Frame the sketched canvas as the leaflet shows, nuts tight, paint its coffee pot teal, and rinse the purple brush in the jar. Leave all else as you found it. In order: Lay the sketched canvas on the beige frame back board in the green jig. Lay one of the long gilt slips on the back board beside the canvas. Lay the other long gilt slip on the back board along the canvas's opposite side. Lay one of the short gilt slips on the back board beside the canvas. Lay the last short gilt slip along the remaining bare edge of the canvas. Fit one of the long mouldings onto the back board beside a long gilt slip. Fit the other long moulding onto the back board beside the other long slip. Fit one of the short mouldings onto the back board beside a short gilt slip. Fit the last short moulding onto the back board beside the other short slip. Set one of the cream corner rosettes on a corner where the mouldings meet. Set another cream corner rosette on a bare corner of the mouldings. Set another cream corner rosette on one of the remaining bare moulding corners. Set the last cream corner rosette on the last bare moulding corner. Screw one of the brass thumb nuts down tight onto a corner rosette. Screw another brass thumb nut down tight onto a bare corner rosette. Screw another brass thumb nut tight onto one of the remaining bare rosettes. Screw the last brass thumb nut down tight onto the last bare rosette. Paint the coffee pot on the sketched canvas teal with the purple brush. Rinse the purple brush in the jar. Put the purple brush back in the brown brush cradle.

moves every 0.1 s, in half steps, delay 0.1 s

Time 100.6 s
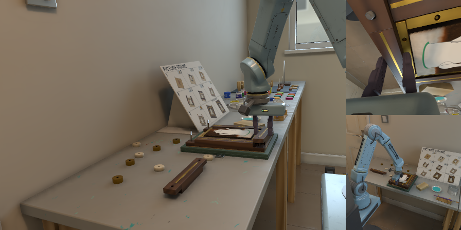C512 R564566466501600501410501544029e579448423

hold
R500508500502500500510
R500508500502500500505
hold
hold
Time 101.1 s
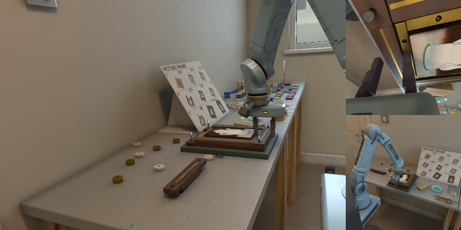C512 R564567467501600501410501544034e579448424

R500498500
R500494500
R500486500
R500472500
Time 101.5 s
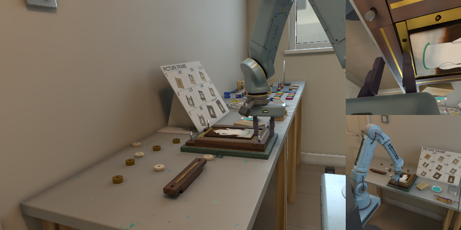C512 R564566466501600501410500544034e579448423

R498462500
R495454497
R488452489
R476460473
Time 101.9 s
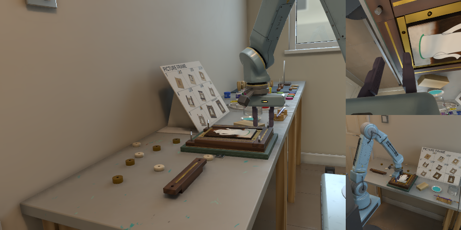C512 R563558466501600502410500544034e583445418

R461474457498500500504
R447488441
R438498429
R433502421
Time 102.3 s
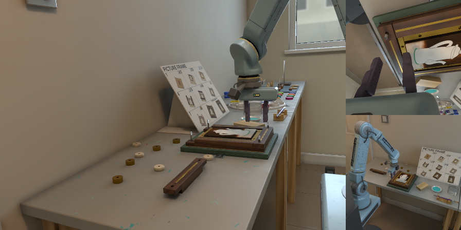C512 R553553455501600501410501544038e585442410

R431504421
R431504421
R429504420
R433502423498500501500
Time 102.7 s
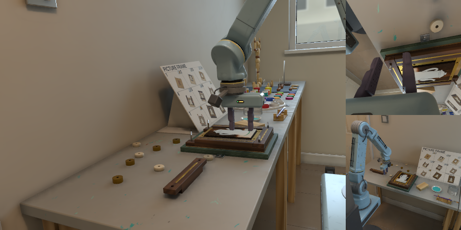C512 R538553438502600501410501544038e581442404

R433502421
R431504421
R431504421
R431504421
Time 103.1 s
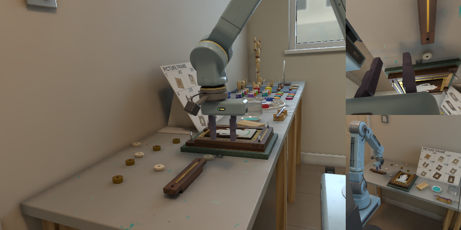C512 R523554421501600500410501544038e575444398

R435504424
R442502434
R452502445
R467502461
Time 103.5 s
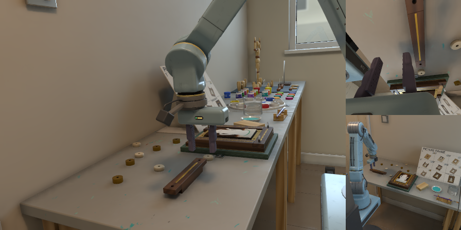C512 R509555405501600501410501544038e567447392

R479502476498500501500
R492500492
hold
R500500500
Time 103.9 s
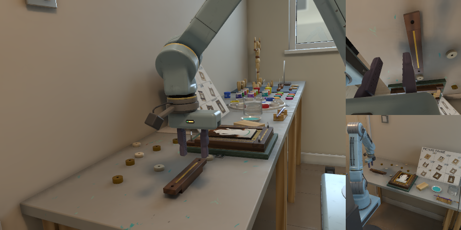C512 R505555401501600500410501544038e564448390

R500500500
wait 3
R499504506
R495510511
R490518522
R488526532
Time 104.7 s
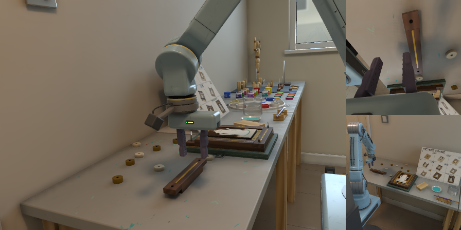C512 R505556402500600500410501544038e563449391

R483536541
R482540545502498500500
R486540540
R488538530
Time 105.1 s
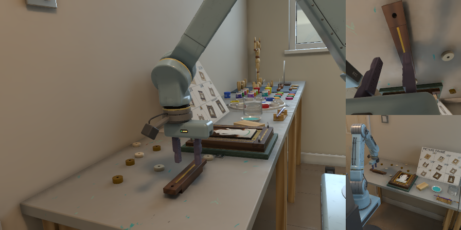C512 R502563410501600500410501544038e556453395

R494534515
R499528504
R502520499
R502512499
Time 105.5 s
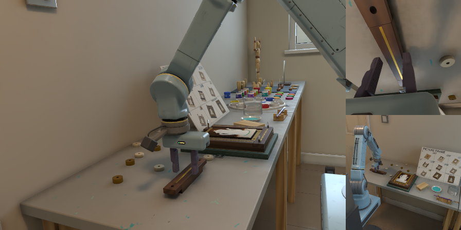C512 R500571415501600500410500543038e550457397

hold
R502502499500500500462
hold
hold
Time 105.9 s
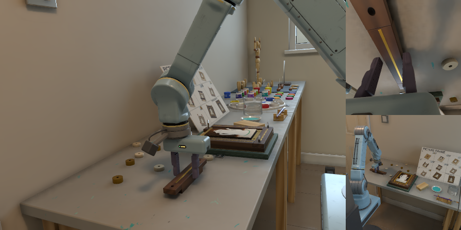C512 R501572414500600500410500544038e549458397

hold
hold
hold
hold
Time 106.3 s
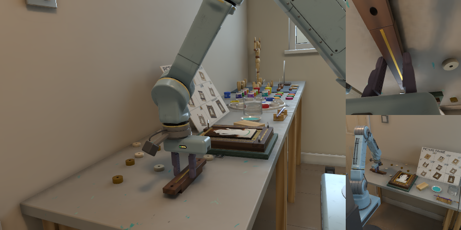C512 R501572414500600500410500543029e549458397

hold
R500484500
R500466502
R502442509
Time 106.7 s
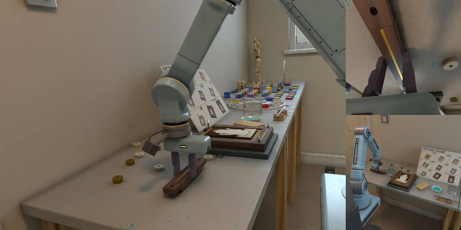C512 R501571414500600500410500543029e550457397

R505426522
R512426544
R518442567
R522470584
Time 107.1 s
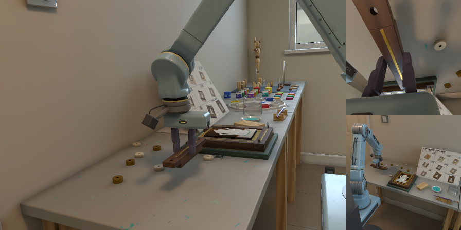C512 R502557419500600500410500544029e559451398

R526490600
R528500608
R529502606e505508555
R529502606
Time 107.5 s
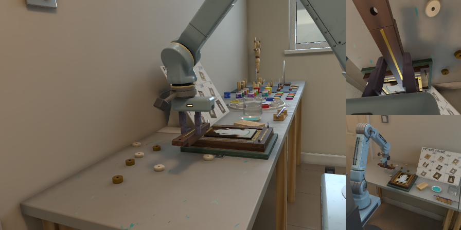C512 R508553440500600500410500544029e562451406

R527500606
R527498606
R527500604
R524506586
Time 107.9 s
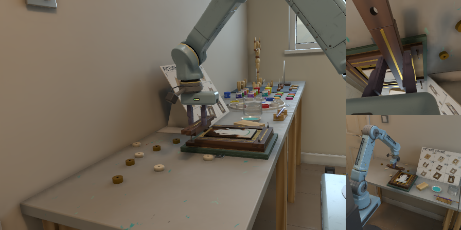C512 R514553463501600500410501543029e562454418

R518512567
R510508533
R503502511
hold
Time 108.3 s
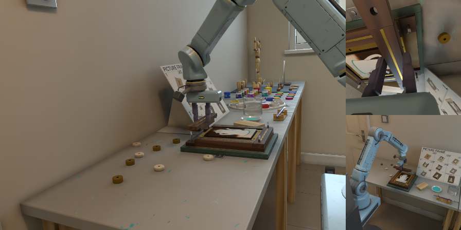C512 R519555478501600500410501544029e561457426

hold
hold
R498500510
R496500524
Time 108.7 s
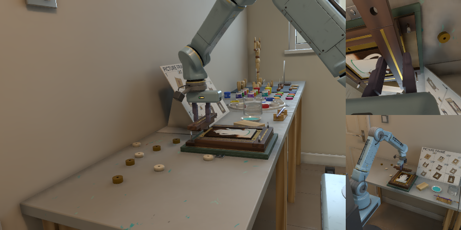C512 R518555478501600500410500544029e561457426

R494502540
R492502549
R491508545502500500500
R495514536
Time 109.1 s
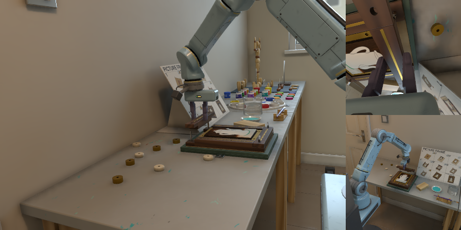C512 R517555487501600500410501544029e560460431

R497516520
R499518506
hold
R500504500
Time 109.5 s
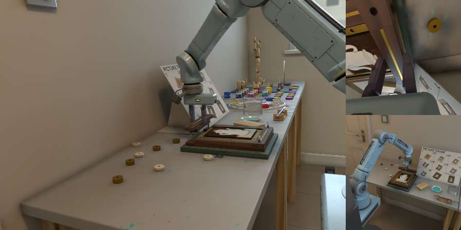C512 R516559490501600501410500544029e558464435

hold
hold
R500500498500498500500
R500502500500498498500
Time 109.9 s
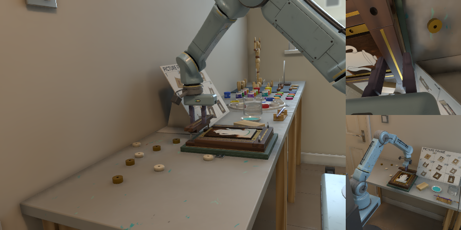C512 R516559490500600501410500543029e557464435

R500506500
R500510500
R500518500
R500526500
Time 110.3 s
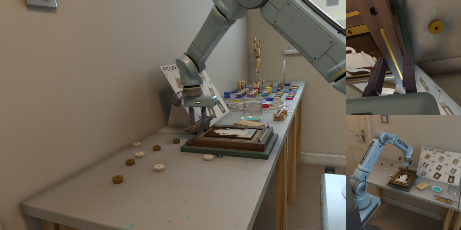C512 R516561490501600501410501543029e557464435

R500530500
R500528500
R500518500
hold
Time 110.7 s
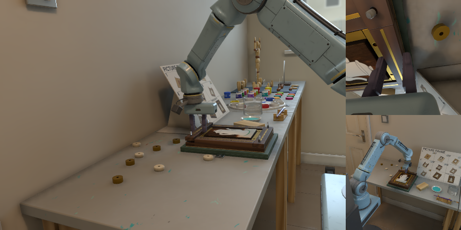C512 R516567490501600501410501543029e555467437

hold
R500500500500500500510
R500500500500500500505
hold
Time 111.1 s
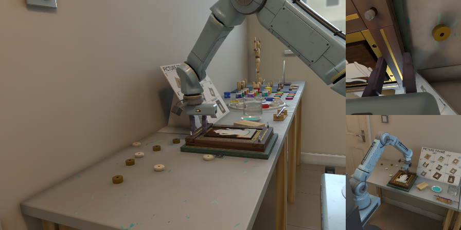C512 R516567490501600501410501543031e555467437

hold
R500498500
R500494500
R500486500
R500474500
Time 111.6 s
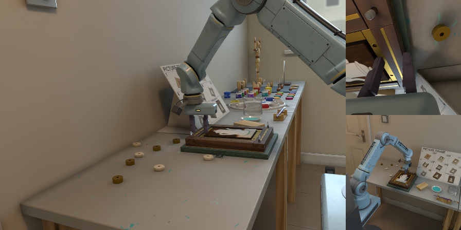C512 R516567490501600501410501543034e555467437

R500462500
R500454494
R500454485
R503466466
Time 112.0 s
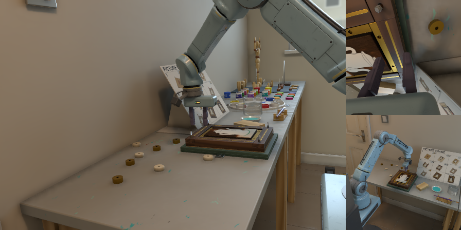C512 R516559490501600501410501543034e557464434

R504482445498500500512
R506498421
R507510409
R509516401500500502500
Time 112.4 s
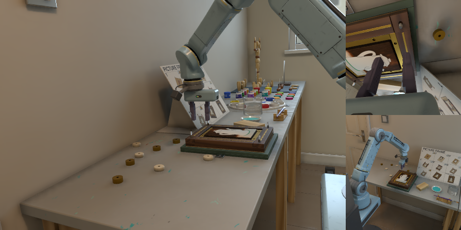C512 R517555478501600500410501543040e560458426

R509518401
R509522407
R506526419498502500500
R504532453
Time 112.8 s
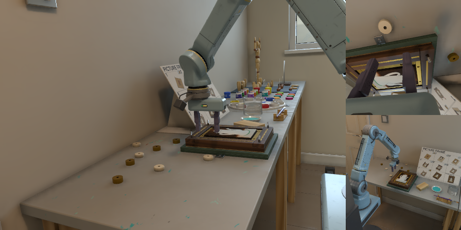C512 R519559457500600501410500543046e563452416

R502532484
R500522498
hold
hold
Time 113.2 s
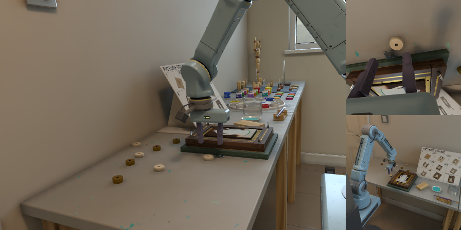C512 R519565451500600500410500544046e560453415

hold
hold
R498514501500500500492
R497530503
R497538503
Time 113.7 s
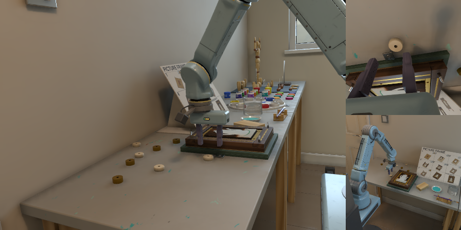C512 R519567451500600500410500544043e560454415

R498536501
R500532500
R502524499
R502516499
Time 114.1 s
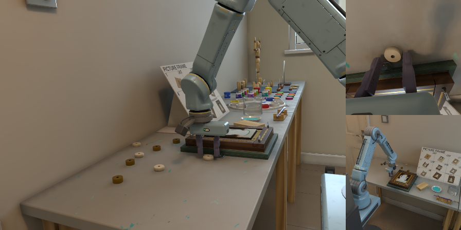C512 R519574451500600500410500544038e555458418

R502508499
R502504499
R500500498502500500462
R500500500e505498505
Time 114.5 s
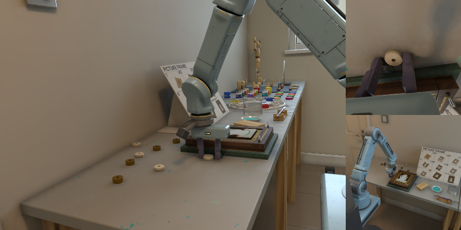C512 R519576451500600500410500544038e554459419

R500500500500500500500e504500507
hold
hold
hold
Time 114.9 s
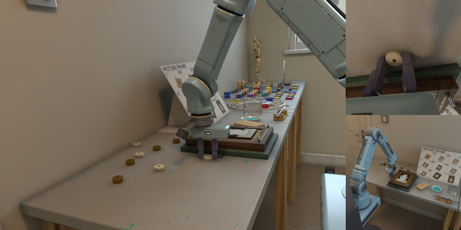C512 R519576451500600500410500544029e555458420

hold
hold
R500488500
R500474500
R500454502
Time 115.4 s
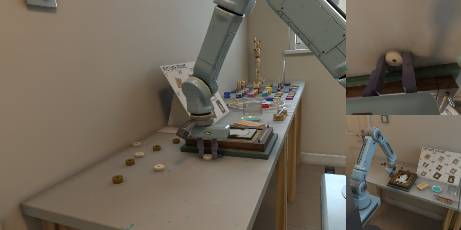C512 R519575451500600500410500544029e555458419

R498438508
R497430520
R492434533
R486456556
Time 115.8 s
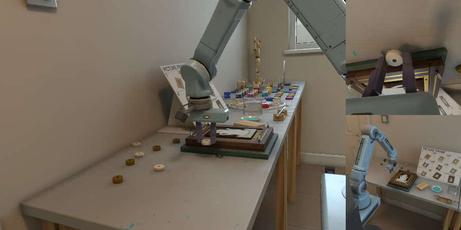C512 R519563453500600500410500544029e561453416

R480482578
R477498591
R479500590
R482504578
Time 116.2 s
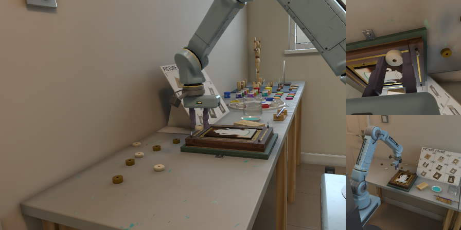C512 R515557468501600500410501544029e560456422

R486508556
R493506529
hold
hold
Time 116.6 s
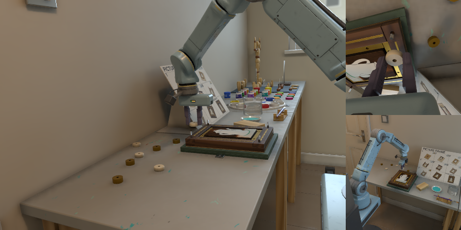C512 R512558481501600500410501544029e556462430

R496502491
R490502483
R486502474
R485506469
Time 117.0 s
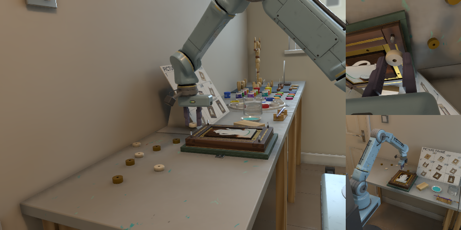C512 R511558479500600500410500544029e556461429

R489512479
R494514490
R500514500
R500514500
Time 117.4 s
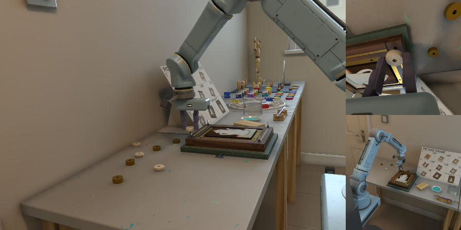C512 R509560475500600500410500544029e554462427

R500518500
R500520500
R500518500
R500512500
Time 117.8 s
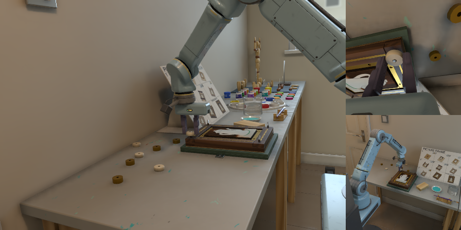C512 R509564475500600500410500544029e553463428

R502508500
hold
R500500500
hold
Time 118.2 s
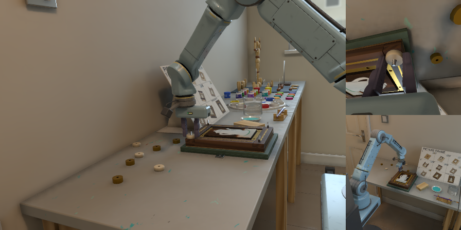C512 R509566475500600500410500544029e552464428

hold
R500500500500500500510
R500500500500500500505
hold
hold
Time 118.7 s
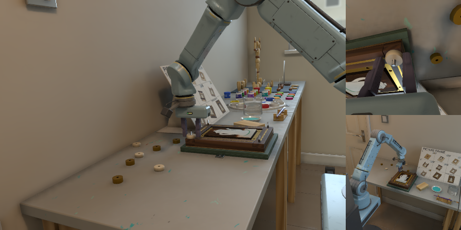C512 R509566475500600500410500544034e552464428

hold
R500494500
R500486500
R500474500
R498466501
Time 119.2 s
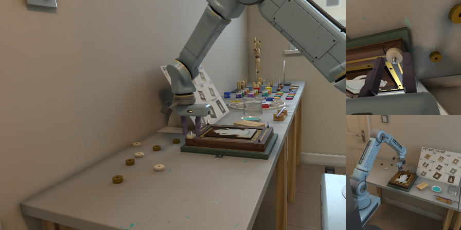C512 R509564475500600500410500544034e553463428

R493462502502494500500
R484464504502484499500
R471474509504468499500
R455486515507454498512
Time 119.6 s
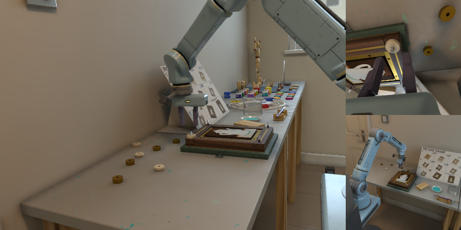C512 R506556476501600502407500536034e555461426

R444498519511442499500
R437506521513432499500
R435508521512430501500
R433510522512430503500
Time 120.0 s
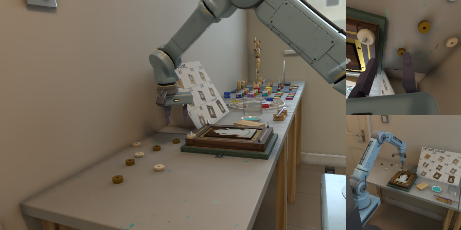C512 R494556480500600509400500490046e550466429

R433508520511430505500
R431508520511428507500
R431508520510428509500
R431510520510430509500
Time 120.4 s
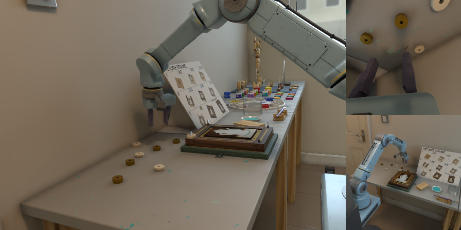C512 R479557485489598514420500440046e546473435

R438512517508436510500
R445518515506444510500
R467528510502466507500
R487532503501488502500
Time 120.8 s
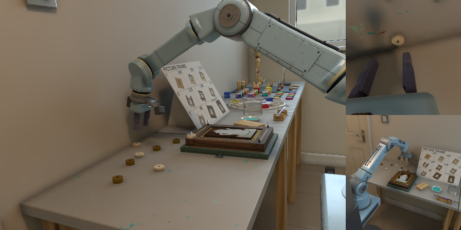C512 R466561488478597512454500411046e544482443

R498522500
hold
hold
hold
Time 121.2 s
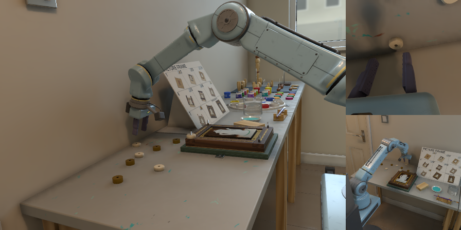C512 R465565488477597511456500410046e543485445

hold
R494514500500500500492
R487528503
R489536503
R493536502
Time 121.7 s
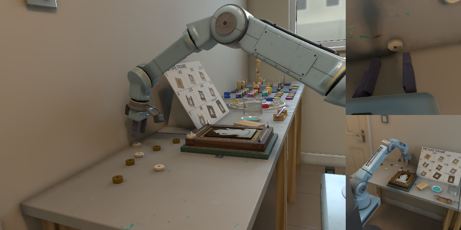C512 R464568489477597511456500410038e541487445

R495530503
R500526502
R501516502
R501510502500502500500
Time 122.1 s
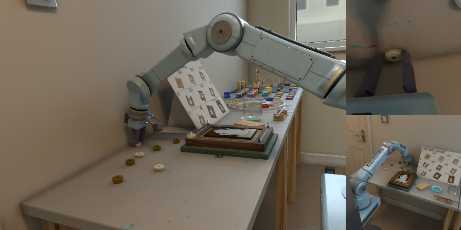C512 R463574489477597511456500410038e539491447

hold
R500500500500500500462
hold
hold
